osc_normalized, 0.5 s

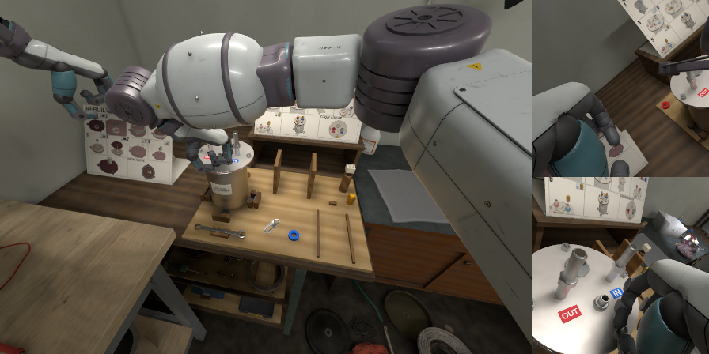R 649 244 228, 1 0 -100, 53 -85 0, 0, tips 18 43 134, 33 67 136, 9 56 87. L 629 510 372, 0 1 -100, -98 20 0, 11, tips 24 -36 133, 26 -80 135, 9 -54 93. Base. Head 11 40. Camera 227 16 577, 76 14 -64, 19 -98 0

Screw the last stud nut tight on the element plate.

[0.000, 0.000, 0.000, 0.000, 0.000, 0.000, 0.99, 0.025, -0.024, 0.004, -0.022, 0.027, 0.008, 0.000, 0.000, 0.000, 0.000, 0.000, 0.000, 0.000, 0.000, 0.000, 0.82, 0.000, 0.000, 0.000, 0.000, 0.000, 0.000, 0.000, 0.000, 0.000, 0.000, 0.000, 0.000, 0.000, 0.000]
